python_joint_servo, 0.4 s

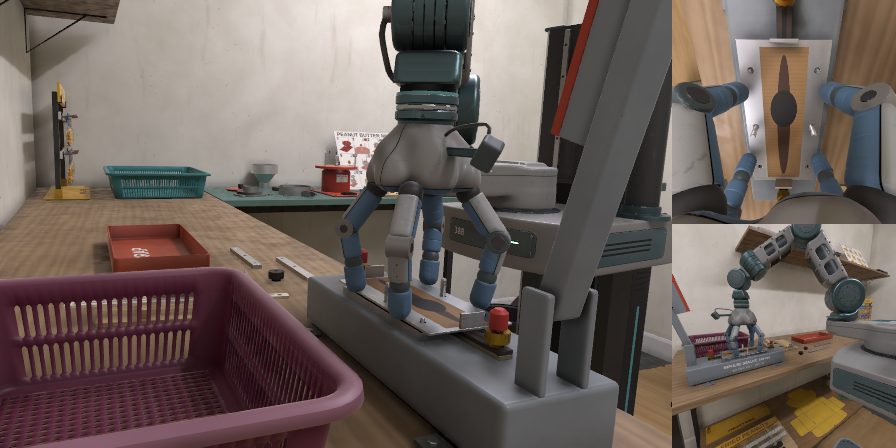R joints 8 -52 25 105 0 50 98, 501 248 88, 0 0 -100, 59 -81 0, 107, tips 0 -63 158, 63 0 158, 0 62 158, -64 0 158. Torso joints 532. Camera 871 664 230, -54 -83 -15, -84 54 3
arm.servo_j([0.134, -0.909, 0.438, 1.829, 0.002, 0.876, 1.710])
arm.gripper.move(0.107)
arm.move_thumb(0.000, -0.063, 0.158)
arm.move_index(0.063, 0.000, 0.158)
arm.move_middle(0.000, 0.062, 0.158)
arm.move_ring(-0.064, 0.000, 0.158)
torso.move(0.532)

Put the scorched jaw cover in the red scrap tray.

arm.servo_j([0.129, -0.901, 0.404, 1.813, 0.001, 0.927, 1.708])
arm.gripper.move(0.092)
arm.move_thumb(0.000, -0.051, 0.157)
arm.move_index(0.046, 0.000, 0.156)
arm.move_middle(0.000, 0.044, 0.157)
arm.move_ring(-0.045, 0.000, 0.157)
